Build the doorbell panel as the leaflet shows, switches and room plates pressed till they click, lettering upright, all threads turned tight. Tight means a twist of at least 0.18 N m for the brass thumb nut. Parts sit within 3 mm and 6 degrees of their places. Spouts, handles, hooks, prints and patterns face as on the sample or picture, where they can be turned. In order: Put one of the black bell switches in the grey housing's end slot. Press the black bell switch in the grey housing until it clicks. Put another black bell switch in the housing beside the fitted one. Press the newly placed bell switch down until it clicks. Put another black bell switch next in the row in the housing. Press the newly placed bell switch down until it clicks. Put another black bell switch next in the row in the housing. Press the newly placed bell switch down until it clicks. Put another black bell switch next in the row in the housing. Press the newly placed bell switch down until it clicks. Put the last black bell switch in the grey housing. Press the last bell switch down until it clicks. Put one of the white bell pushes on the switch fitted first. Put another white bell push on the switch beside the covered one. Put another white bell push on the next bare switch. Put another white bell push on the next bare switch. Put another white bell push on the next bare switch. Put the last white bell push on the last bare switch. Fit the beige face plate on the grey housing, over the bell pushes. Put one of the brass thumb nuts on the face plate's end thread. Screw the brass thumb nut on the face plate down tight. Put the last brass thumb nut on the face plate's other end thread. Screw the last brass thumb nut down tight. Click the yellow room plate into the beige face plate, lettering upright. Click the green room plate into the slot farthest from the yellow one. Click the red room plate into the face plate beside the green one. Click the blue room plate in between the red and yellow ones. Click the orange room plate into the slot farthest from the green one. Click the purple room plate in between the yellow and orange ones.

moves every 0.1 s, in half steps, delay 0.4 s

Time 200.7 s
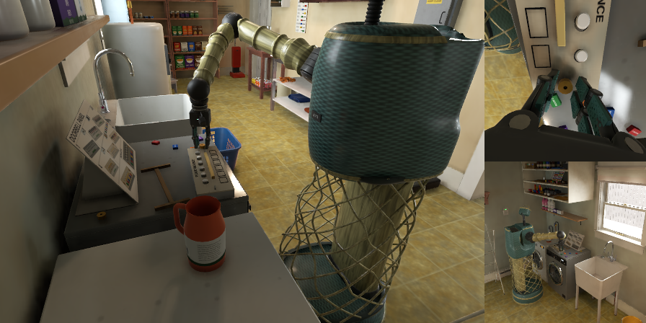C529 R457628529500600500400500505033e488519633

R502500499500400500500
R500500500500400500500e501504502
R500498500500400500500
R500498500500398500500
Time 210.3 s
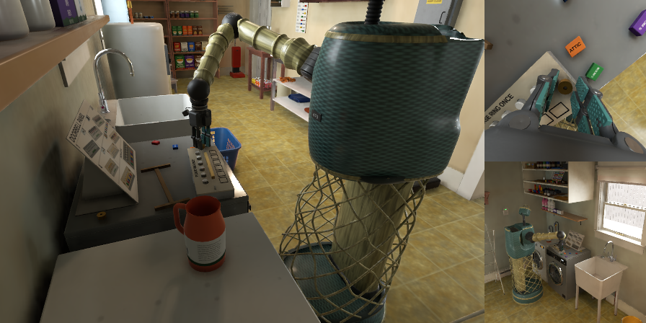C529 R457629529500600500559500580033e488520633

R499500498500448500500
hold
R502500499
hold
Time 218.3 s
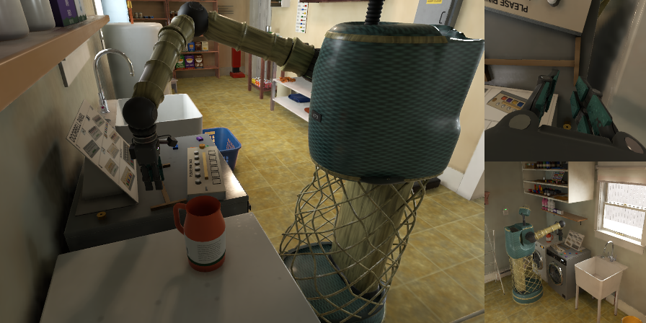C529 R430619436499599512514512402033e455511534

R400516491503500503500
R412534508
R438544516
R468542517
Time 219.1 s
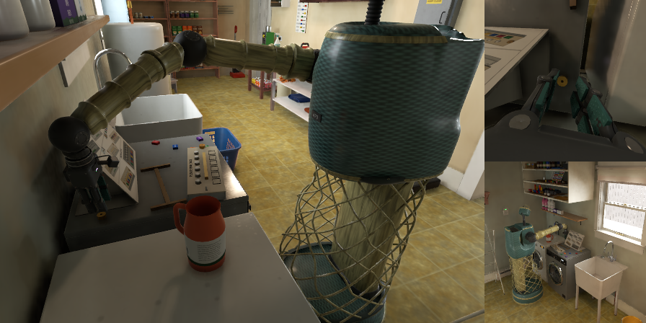C529 R394626419499599517513517402033e455533506

hold
R500500500
hold
hold
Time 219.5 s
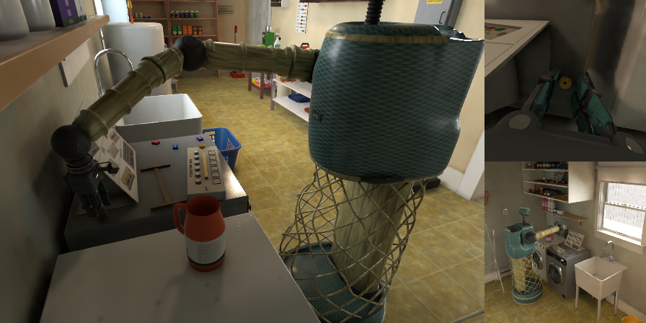C529 R393630421498599517513517402033e454535507

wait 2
R499508503
R497516503
R497522503
R501524502
R502518499
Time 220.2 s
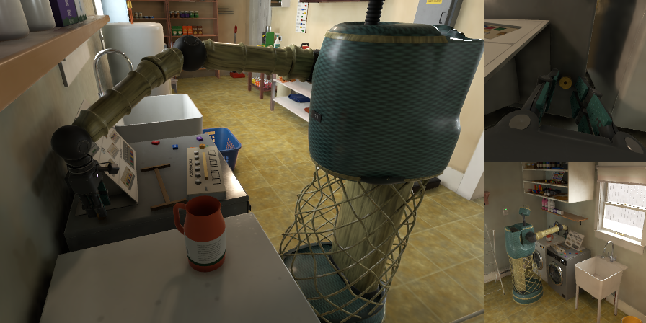C529 R393631421498599517513517402033e454536507

R502510499
R500504500
hold
hold
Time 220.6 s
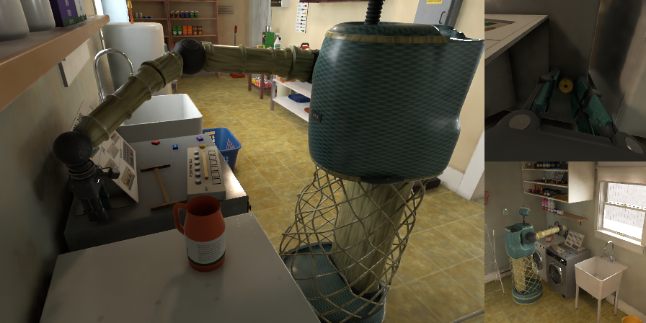C529 R392636422498598517513517402033e454538506

hold
R500498500500500500467
hold
hold
R502500499
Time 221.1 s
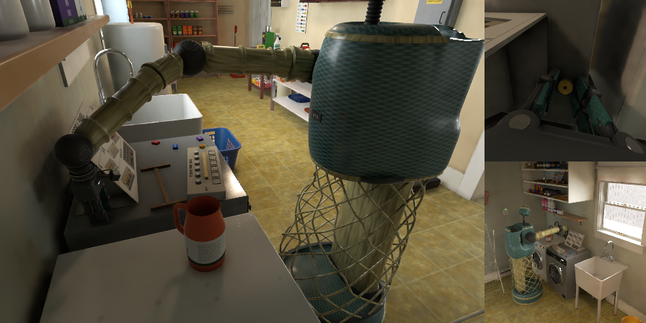C529 R392637422498599517513517402033e454539506

hold
hold
R500490500
R500472500
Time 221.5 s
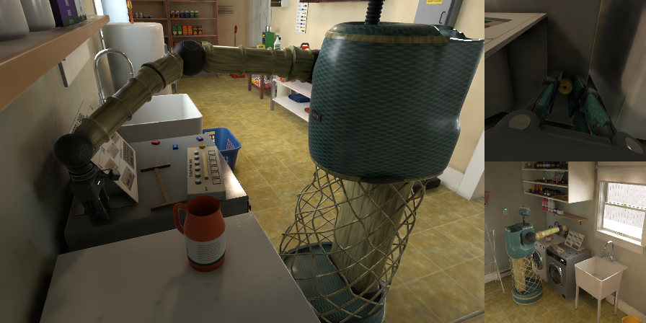C529 R392636422498599517513517402022e454539506

R505452496
R515436489
R534430482
R557434475
R573450480
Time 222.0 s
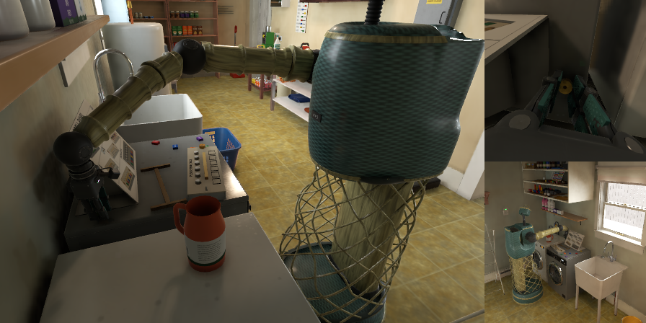C529 R392633422498599517513517402022e454535507

R581466490
R587482507
R596492523
R595496532501488496500
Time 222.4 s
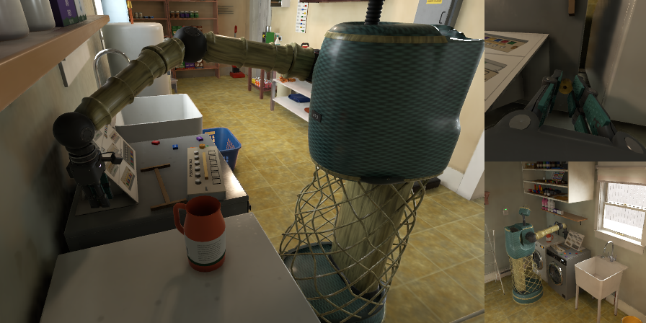C529 R402619417498599517513517402022e456524509

R583498536499466492500
R566500533498448486500
R551502527497434484500
R542502524495426485500
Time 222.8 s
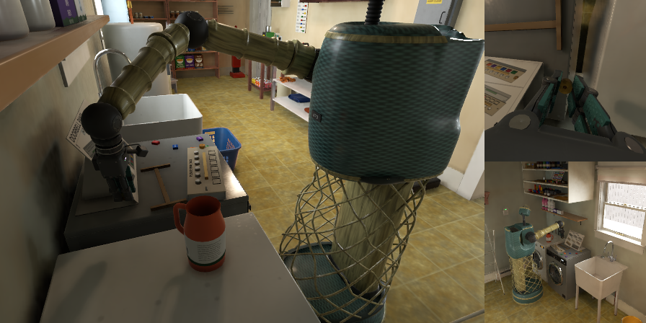C529 R419615419497598517513517402022e456516515

R537502522495424485500
R534500520495424485500
R532500519494424487500
R529498518492426490500
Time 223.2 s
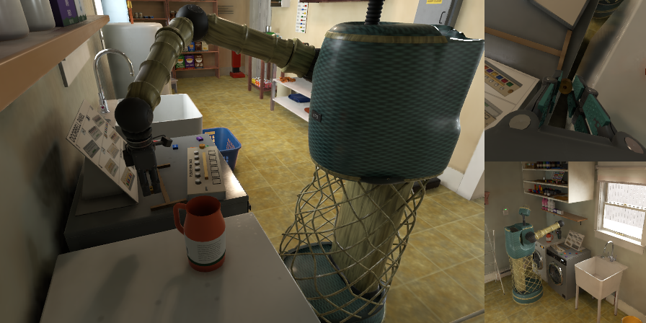C529 R434615426499599515548514413021e455513526

R529500518492426490500
R528500516492424490500
R526500517493424492500
R526498517493424492500
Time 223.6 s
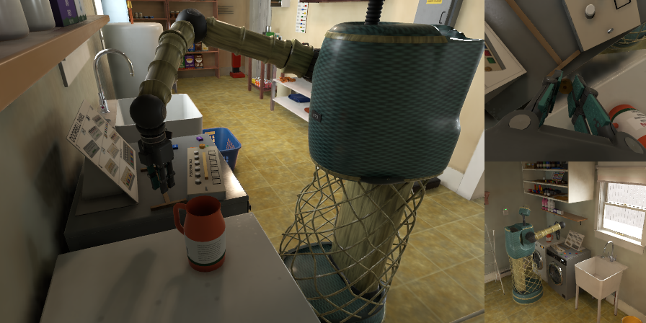C529 R442615431501599510589504454021e453516536

R526500517494424494500
R526500517492424494500
R528500514490424495500
R526500517490424495500e497526535
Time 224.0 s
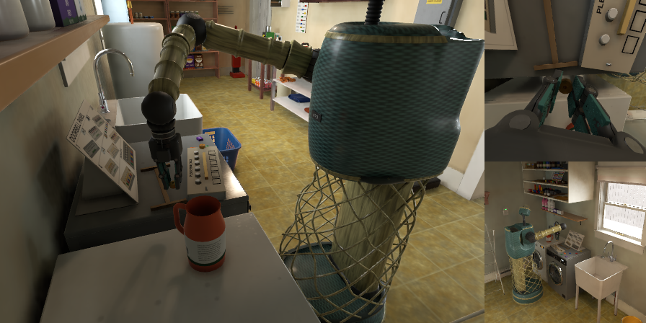C529 R449615435503600505598496518021e451521546

R528498516491424497500e497528535
R528500516491424497500e498522532
R528500514491424497500e499516530
R528500516489424499500e500518527
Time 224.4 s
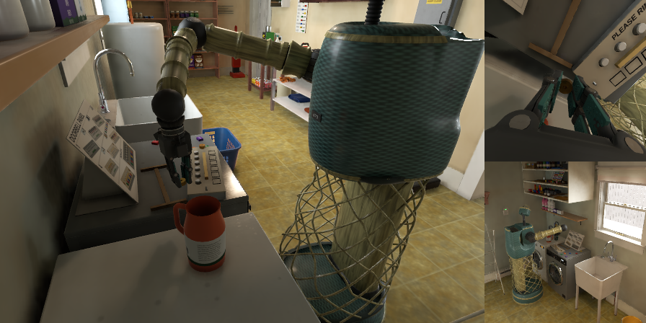C529 R454615438505600502577495564021e451523551

R530500515489424499500e500520532
R535498516489424499500e500520527
R535500518488424502500
R539504517488424502500
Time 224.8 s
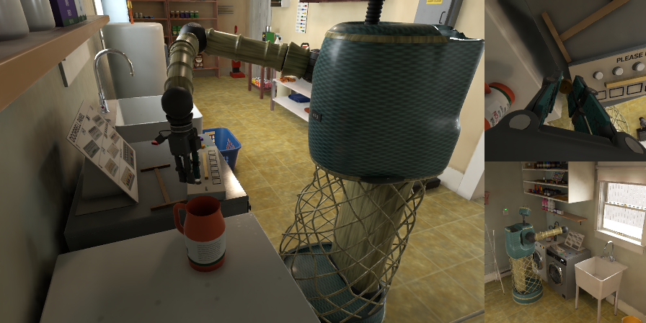C529 R460615442507600497529500596021e450528558

R544508517486424502500
R540520514488434502500
R527532510492452502500
R512532504496472501500
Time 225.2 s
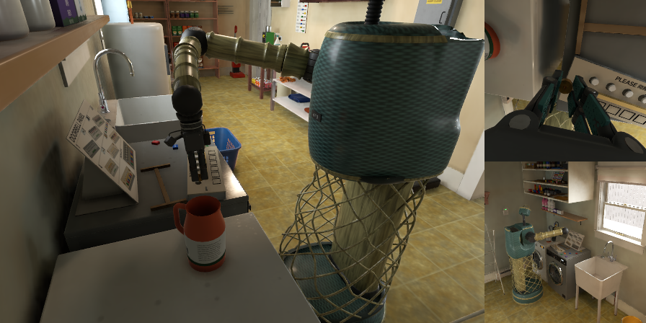C529 R467615445509599493472509596021e451532565

R504522501498488501500e498524501
R502508499e499514503
R500502500
hold
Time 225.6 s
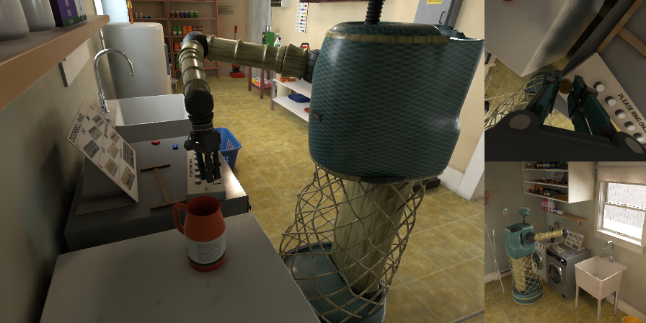C529 R475619448511599490431515571021e451537569

hold
R502500499
hold
hold
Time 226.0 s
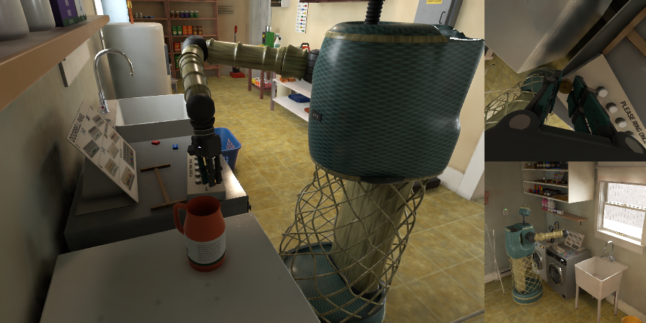C529 R475623449511599489427515567021e451540570

hold
R497486499
R491476499
R473482494500508500500
R455494492500514500500
R461508492500512500500
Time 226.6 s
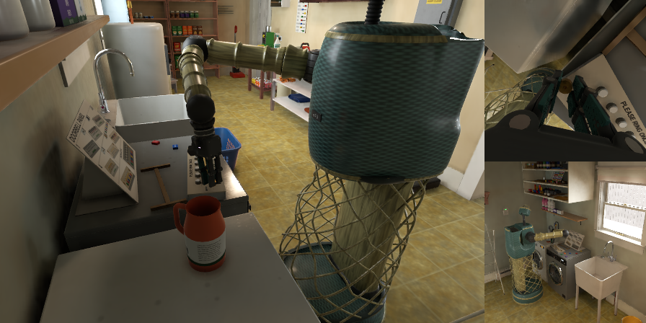C529 R475623449511599489427515567021e450540570

R480516496
R493514498
R500508500
hold
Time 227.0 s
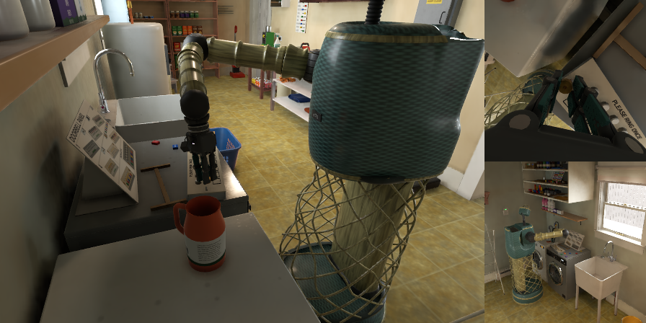C529 R470619448511599489431515571021e451538570

R500502500500502500500
hold
hold
R502498499
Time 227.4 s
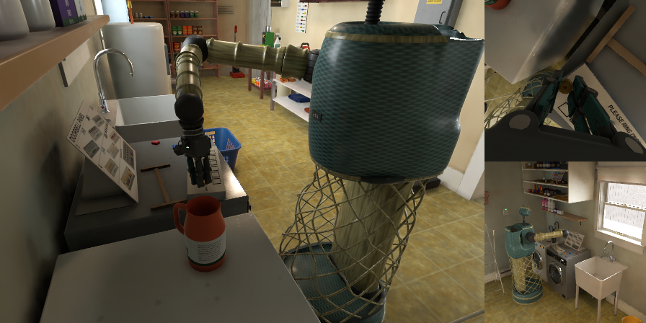C529 R467622447510599489433515572021e451539570

hold
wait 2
R506500504
R511502509
R512504511
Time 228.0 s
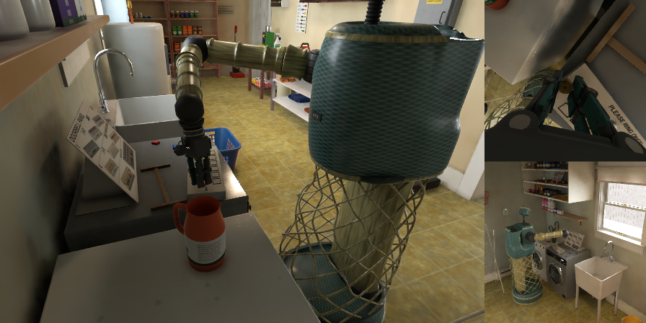C529 R467622447510599488433515573021e451539570

R512504511
R509504508
R503504503
hold
hold
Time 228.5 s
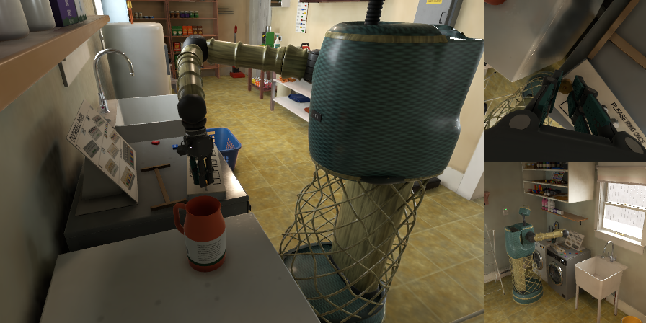C529 R469623449510599488433515573021e451540571

R502500499
hold
hold
hold
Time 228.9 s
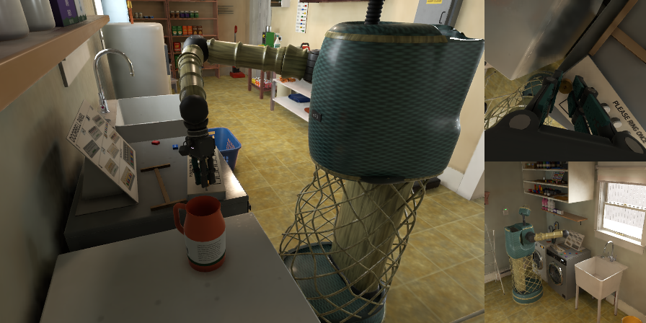C529 R470624450510599488433515573021e451540572

R500500500
R500502500
R500506500
R500508500
R500508500
R502508499
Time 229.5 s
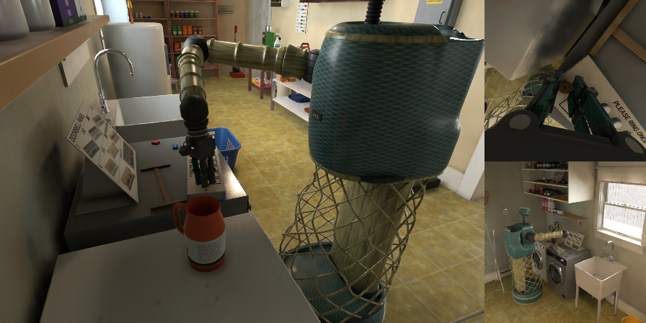C529 R470624450510599488433515573021e451540572

R502508499
R500508500
R500506500
hold
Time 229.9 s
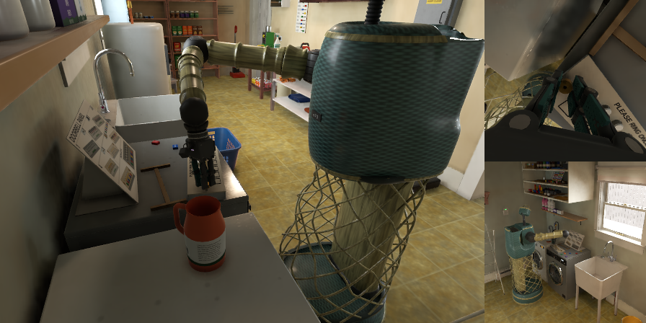C529 R470626450510599488433515573021e451541572

hold
R500502500500500500511
R500500500
R502500499506500506500
R502500499512500511500
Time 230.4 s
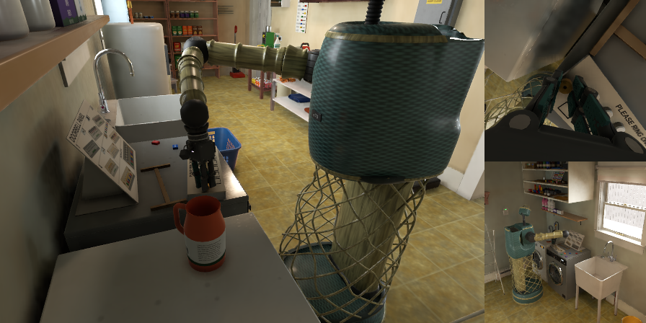C529 R470627450510599488433515573021e451541572

R503500495515500514500e495480458
R503502497515500514500
R502500499509500508500
hold
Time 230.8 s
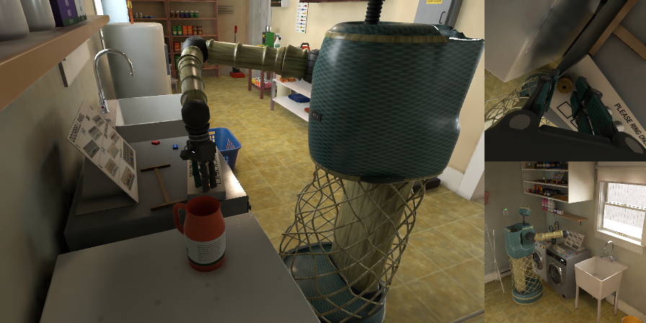C529 R470627450507599491433511573033e451540570

R500500500
hold
hold
hold
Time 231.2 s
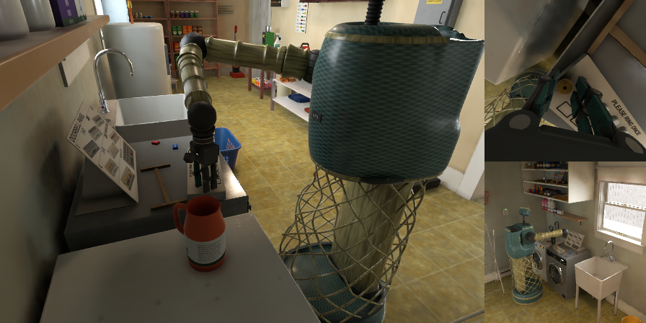C529 R470628450500600499432500574033e450537563

R502498499500500500467
hold
R500500500
hold
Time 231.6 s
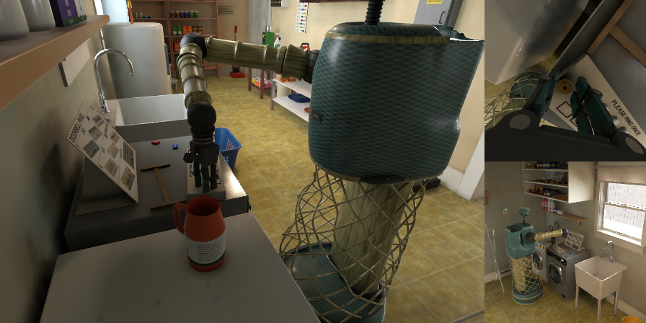C529 R470628450500600499432501574033e450537563

hold
hold
R500502500
R500504500502506499500
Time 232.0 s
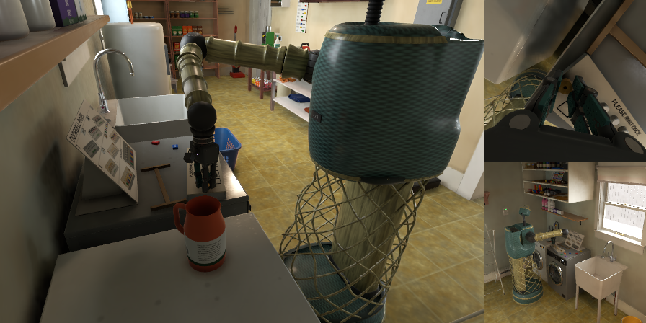C529 R470628450500600499432501574021e450537563

R500504500502542499500
R500504500500580500500e499504498
R500504500501598502500
R500504500500602500500
R500504500500600500500e501502496
R500504500502600499500
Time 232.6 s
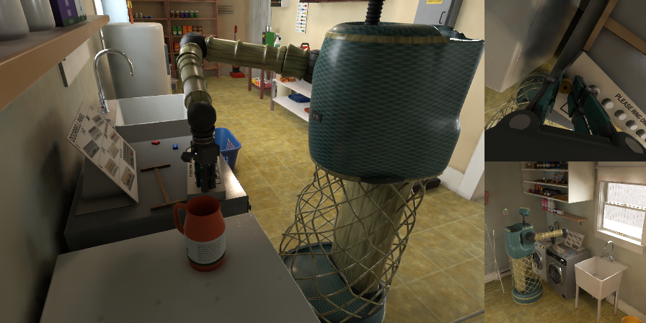C529 R470628450500600500450500586021e450536562

R500504500500600500500e499506498
R500504500500602500500
R500504500500602500500
R501504502500600500500
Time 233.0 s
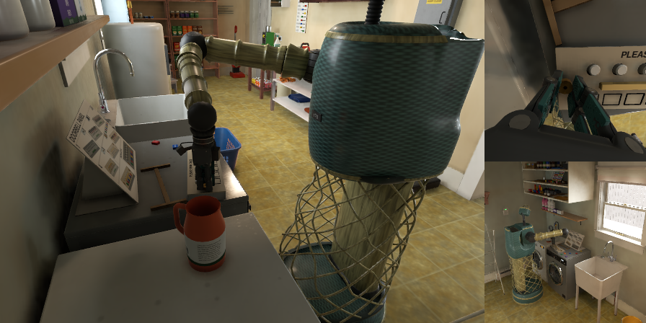C529 R470628449500600500522500597021e450536562

R501504502500602500500e500506500
R501504502502600499500
R500504500500602500500
R502504499500600500500
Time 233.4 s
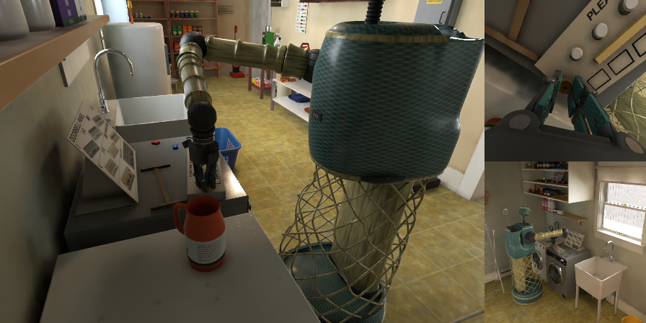C529 R470628449500600500583500555021e450536562

R502502499500602500500e500504500
R502502499500600500500
R500502500500602500500
R502502499500600500500e499502498
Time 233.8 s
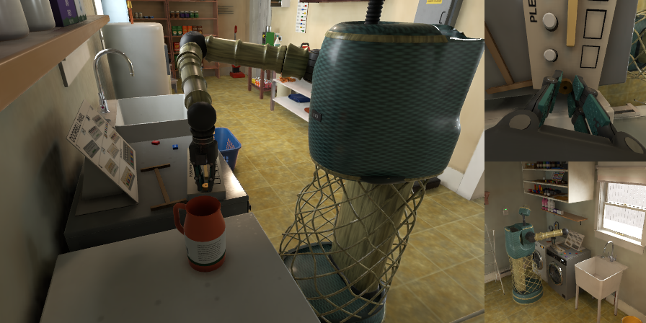C529 R470628450500600500596500473021e450535562

R502502499500600500500
R500502500500600500500
R500502500500600500500
R500502500500600500500e501500502
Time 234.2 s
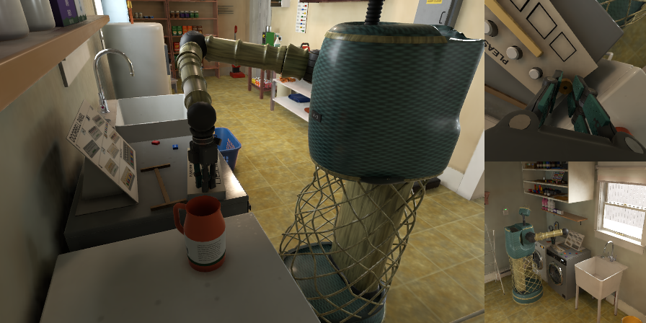C529 R470628450500600500559500419021e450535562

R500502500500600500500
R500502500500600500500e500502500
R500502500500600500500
R500502500500600500500e500500500
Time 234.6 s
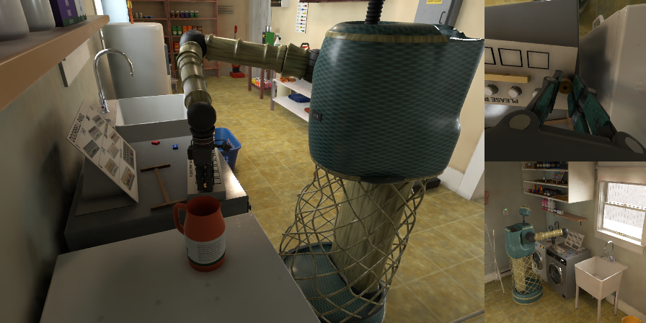C529 R470628450500600500488500401021e450535562

R499502498500574500500
R499502498500534500500
hold
hold
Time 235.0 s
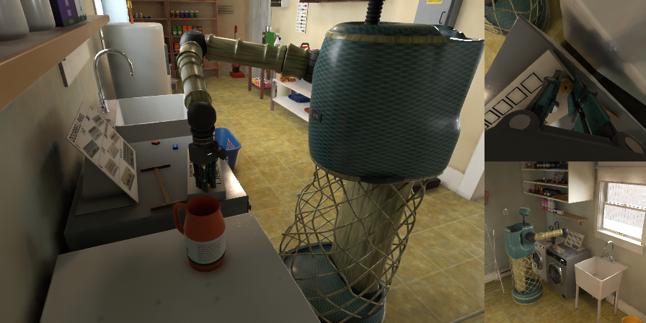C529 R470628450500600500423500436021e450535562

R500500500500498500512
R500500500500492500500
R500500500500458500500
R502498499500420500500e499508498
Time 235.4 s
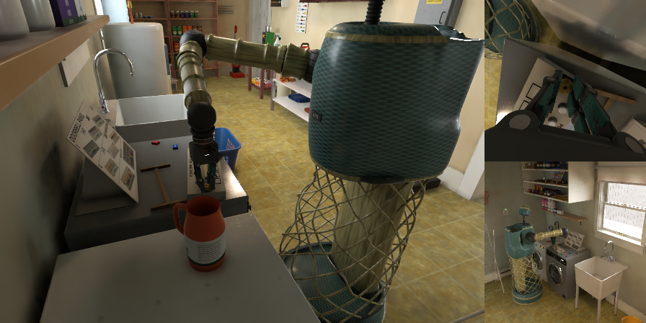C529 R470628450500600500410500457021e450534562

R502498499500402500500
R500500500500400500500
R499500498500400500500e500500500
R499500498500400500500
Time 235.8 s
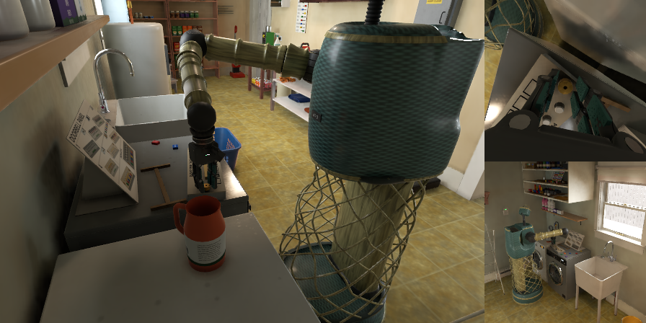C529 R470628450500600500421500438033e450534562

R500500500500402500500e500504500
R500500500500400500500
R502500499500400500500e499506498
R502500499500400500500
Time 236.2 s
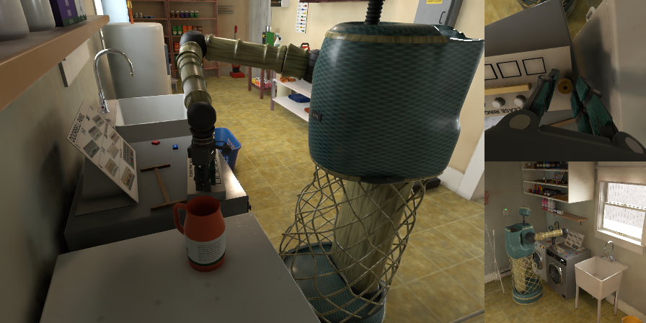C529 R470628449500600500495500400033e450535562

R500500500500402500500
R500500500500400500500e500502500
R500500500500400500500
R500500500500400500500e500506500
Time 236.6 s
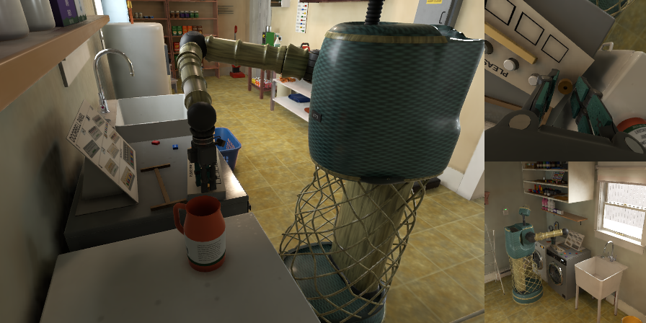C529 R470628449500600500557500418033e450536562

R500498500500402500500
R502500499500402500500
R502500499500400500500e500504500
R502500499502400499500
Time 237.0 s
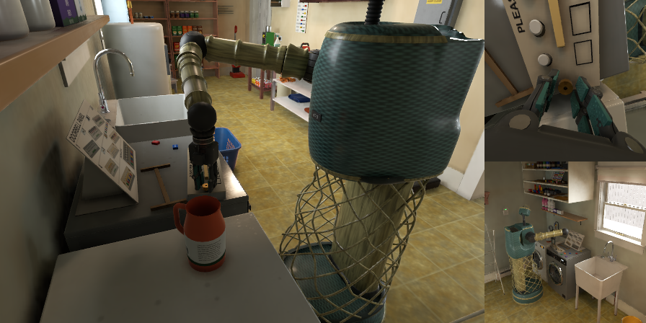C529 R470628450500600500598500481033e450536562

R500500500502400499500
R499498498500400500500e499502504
R500498500500400500500
R500500500500400500500e499504504
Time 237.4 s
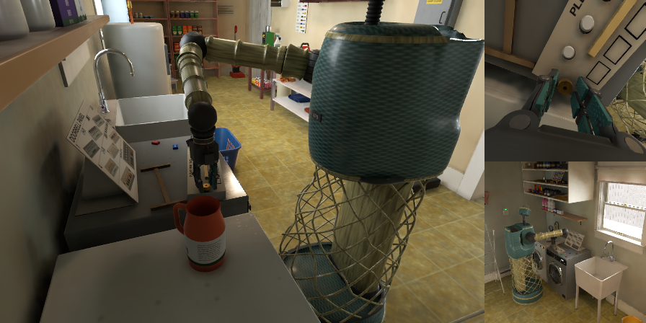C529 R470628450500600500585500553033e450536562

R500500500500402500500
R502500499502402499500e499504503
R502500499502400499500
R500500500500400500500
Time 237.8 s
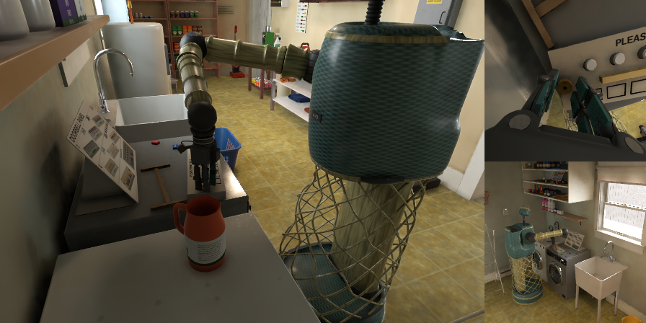C529 R470628450500600500525500597033e450536562

R499500498500426500500
R502500499500466500500
hold
R500500500
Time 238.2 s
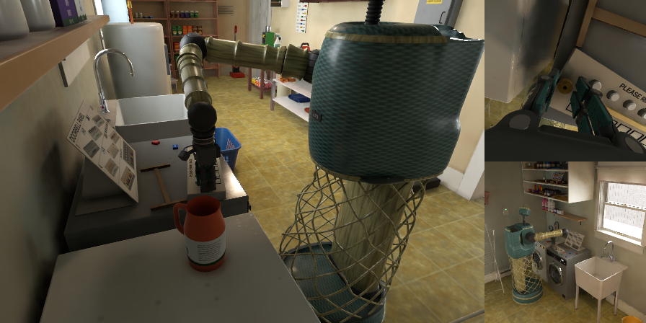C529 R470628450500600500452500588033e450537562

hold
hold
R500500500500500500484
hold
hold
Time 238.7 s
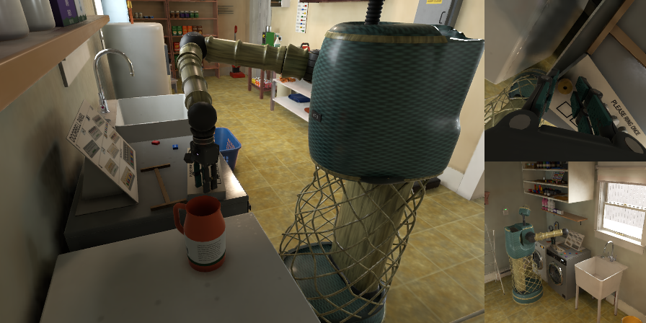C529 R470628450500600500432500573033e450536562

hold
R502500499500510500500
R502500499500548500500e499508498
R500500500500582500500
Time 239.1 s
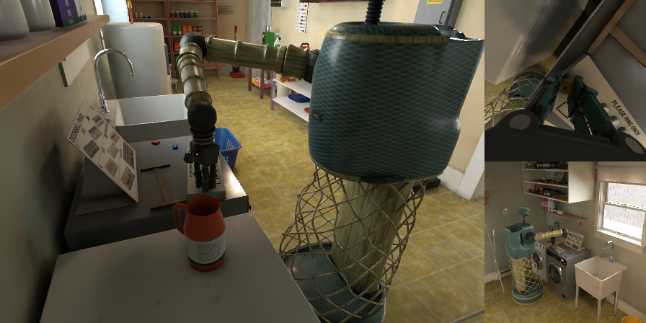C529 R470628450500600500432500573021e450536562

R500500500500596500500
R500500500500600500500e501500496
R502500499500602500500
R502500499500600500500
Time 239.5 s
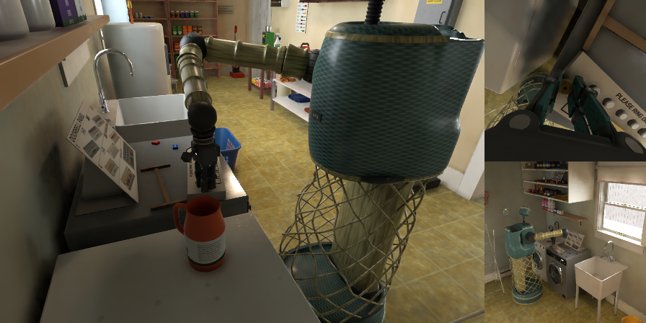C529 R470628450500600500460500592021e450537562

R502500499500598500500e500502500
R500500500500600500500
R500500500500600500500
R500500500501600502500e499502498
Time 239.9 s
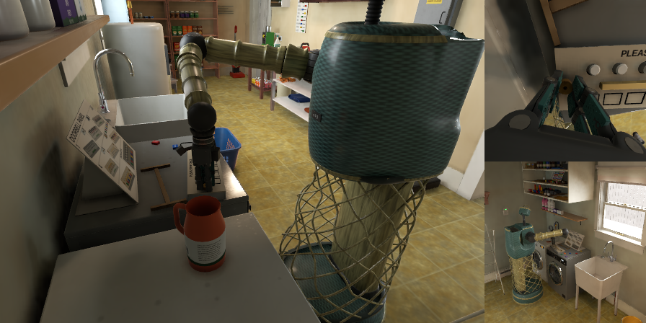C529 R470628450500600500525500597021e450536562

R499500498501600502500
R499500498500598500500
R502500499500600500500
R502500499500600500500e500504500
